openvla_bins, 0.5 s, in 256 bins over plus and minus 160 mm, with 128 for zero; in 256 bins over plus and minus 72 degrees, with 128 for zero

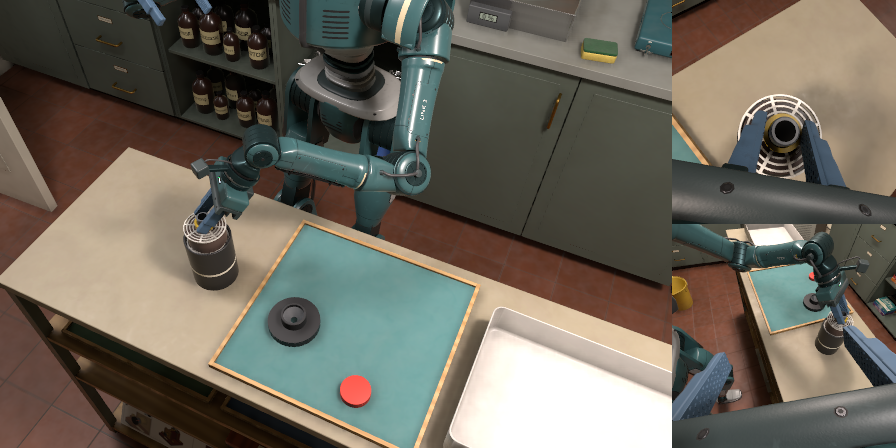R -301 -417 1198, 57 82 2, -59 43 -68, 110. L -258 -9 1179, -60 61 51, -25 -75 61, 34. Base. Camera 1932, 1 -64 -77

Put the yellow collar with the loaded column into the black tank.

128 128 128 128 128 128 255 127 152 158 128 128 128 56 128 128 128
